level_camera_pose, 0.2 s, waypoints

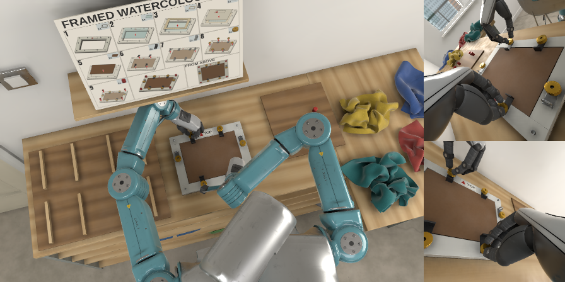R 71 1291 369, 1 100 1, 27 -1 96, 5, tips 15 36 124, 24 57 126, 7 57 125. L -76 1291 521, 0 100 -1, -99 0 16, 5, tips 15 -37 124, 23 -57 125, 6 -57 125. Base. Camera 2159, 0 93 36, 100 0 0
R518823342501600501527499596005t500500500i500500500m500500500 L481823380500600499401500516005t500500500i500500500m500500500 B500500500

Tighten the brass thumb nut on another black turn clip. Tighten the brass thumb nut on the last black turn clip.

R518822342500600500527500596008m500504503 L481822380500600499401500516010m500489505
